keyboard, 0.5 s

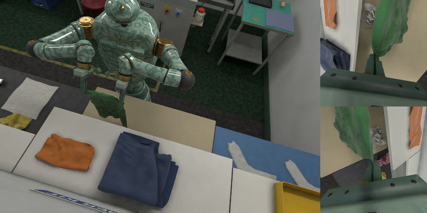R -324 828 507, -15 82 -55, -22 -57 -79, 3. L -119 832 452, -15 82 -55, 22 57 79, 3. Base. Camera 1198, 9 89 46, 99 -10 0

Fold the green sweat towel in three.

R> a2 s6 x1 L> a2 s5 x2 B -5 0 0.0
